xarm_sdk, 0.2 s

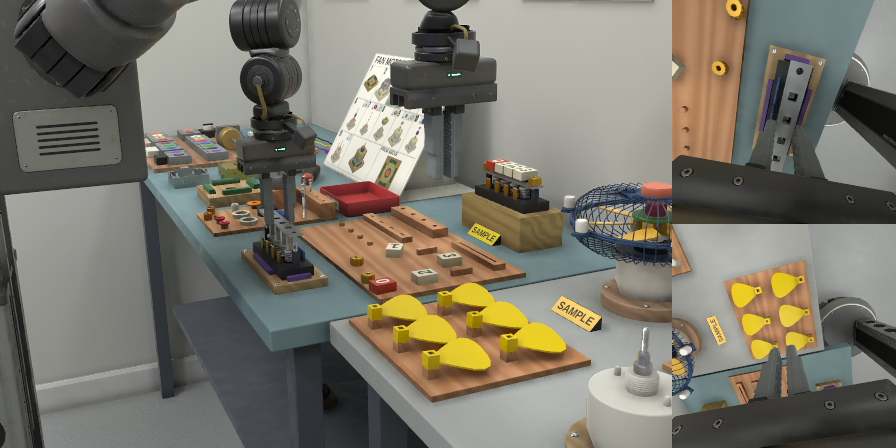R 450 -351 1073, 0 0 -100, -100 -7 0, 8. L 333 -12 942, 0 0 -100, -100 -7 0, 21. Base. Camera 68 -1175 1274, 28 92 -28, 95 -30 -3
right.set_servo_cartesian([449.9, -350.5, 1073.3, -180.0, 0.1, -86.0])
right.set_gripper_position(63)
left.set_servo_cartesian([332.7, -12.3, 942.4, -179.9, 0.1, -85.8])
left.set_gripper_position(165)
base.move(0.0, 0.0, 0.0)

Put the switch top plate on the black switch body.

right.set_servo_cartesian([450.0, -350.5, 1073.3, -180.0, 0.1, -86.0])
right.set_gripper_position(70)
left.set_servo_cartesian([333.8, -12.3, 937.3, -179.9, 0.1, -85.8])
left.set_gripper_position(0)
